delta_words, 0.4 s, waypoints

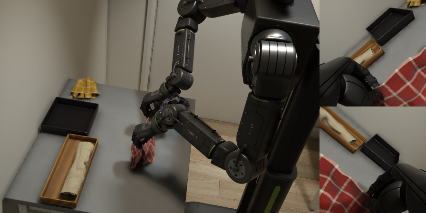R 67 1005 1178, -1 100 -7, -99 0 13, 0, tips 13 36 102, 17 48 104, 3 48 104, -11 45 103, -23 46 92. L 45 1005 1024, 1 100 6, 99 0 -14, 0, tips 14 -38 102, 18 -48 105, 3 -46 104, -11 -43 102, -23 -45 91. Base. Camera 1111, 7 63 77, 99 -11 0

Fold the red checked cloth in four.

R left 30 up 40 away 20 tipaway 0t502514494i500491496m500498499r500500500l500500500 L left 31 up 40 away 18 tipaway 0t501489495i499511496m500502499r500500500l500500500
